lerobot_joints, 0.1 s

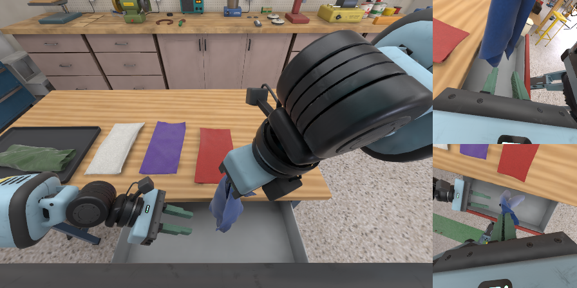R joints 119 29 -74 136 95 -89 81, 312 -43 1081, 15 24 -96, 48 -87 -14, 3. L joints 94 62 -106 135 93 -21 -30, 299 74 907, -3 -84 -54, -99 -4 12, 30. Torso joints 444. Base. Head 0 49. Camera 171 0 1354, 66 0 -75, 0 -100 0
{"right_j1.pos": 119.2, "right_j2.pos": 28.8, "right_j3.pos": -74.0, "right_j4.pos": 135.9, "right_j5.pos": 95.4, "right_j6.pos": -88.5, "right_j7.pos": 80.6, "right_grip.pos": 2, "left_j1.pos": 94.0, "left_j2.pos": 61.7, "left_j3.pos": -105.7, "left_j4.pos": 135.2, "left_j5.pos": 93.1, "left_j6.pos": -21.1, "left_j7.pos": -29.6, "left_grip.pos": 27, "t1.pos": 443.7, "forward.pos": 0.0, "left.pos": 0.0, "turn_left.pos": 0.0, "pan.pos": -0.1, "tilt.pos": 48.7}

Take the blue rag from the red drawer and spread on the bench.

{"right_j1.pos": 119.0, "right_j2.pos": 28.9, "right_j3.pos": -74.2, "right_j4.pos": 136.0, "right_j5.pos": 95.2, "right_j6.pos": -88.4, "right_j7.pos": 80.5, "right_grip.pos": 5, "left_j1.pos": 90.9, "left_j2.pos": 60.9, "left_j3.pos": -106.2, "left_j4.pos": 135.0, "left_j5.pos": 95.6, "left_j6.pos": -15.4, "left_j7.pos": -38.9, "left_grip.pos": 27, "t1.pos": 444.6, "forward.pos": 0.1, "left.pos": 0.0, "turn_left.pos": 0.0, "pan.pos": 0.0, "tilt.pos": 48.6}
